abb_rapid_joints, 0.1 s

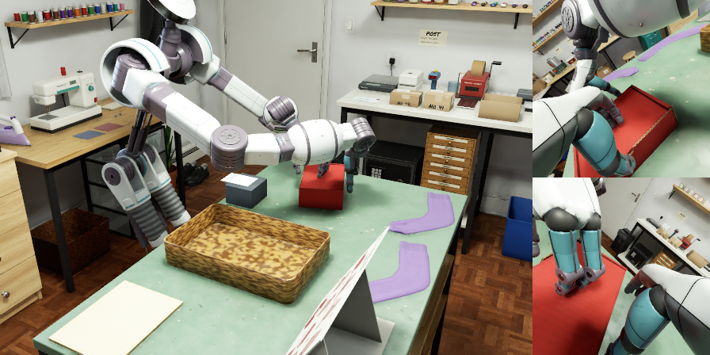R joints 87 22 -66 65 97 -75 -63, 808 -5 64, 0 0 -100, -13 99 0, 84, tips 21 -13 152, 22 129 153, 8 54 100. L joints 66 25 -58 117 20 -94 58, 656 -35 93, 5 -1 -100, -99 11 -5, 65, tips 21 -15 153, 30 -101 155, 6 -100 154. Torso joints 498. Base. Camera 1056 -1731 843, -29 87 -41, 95 32 0
T_ROB_R: MoveAbsJ [87.1,22.2,-66.3,65.2,96.7,-75.1,-63.3], vmax, fine, tool0;
T_ROB_R: g_MoveTo 84.1;
T_ROB_R: Set_thumb [21.2,-13.0,151.8];
T_ROB_R: Set_index [21.7,128.7,153.1];
T_ROB_R: Set_middle [8.2,54.4,99.6];
T_ROB_L: MoveAbsJ [66.4,25.2,-58.0,117.2,20.4,-94.2,58.2], vmax, fine, tool0;
T_ROB_L: g_MoveTo 64.9;
T_ROB_L: Set_thumb [21.4,-15.3,153.4];
T_ROB_L: Set_index [29.8,-101.0,155.0];
T_ROB_L: Set_middle [5.7,-100.2,154.3];
Set_torso [497.6];
Set_base [0.0,0.0,0.0];

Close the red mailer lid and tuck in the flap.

T_ROB_R: MoveAbsJ [87.2,22.0,-66.3,64.9,96.8,-75.2,-63.5], vmax, fine, tool0;
T_ROB_R: g_MoveTo 84.2;
T_ROB_R: Set_thumb [21.4,-13.6,151.6];
T_ROB_R: Set_index [21.2,129.0,153.1];
T_ROB_R: Set_middle [8.2,54.4,93.6];
T_ROB_L: MoveAbsJ [66.3,25.1,-57.9,116.5,21.3,-93.9,57.9], vmax, fine, tool0;
T_ROB_L: g_MoveTo 67.0;
T_ROB_L: Set_thumb [21.7,-15.5,153.4];
T_ROB_L: Set_index [29.8,-101.0,154.0];
T_ROB_L: Set_middle [5.7,-102.2,156.3];
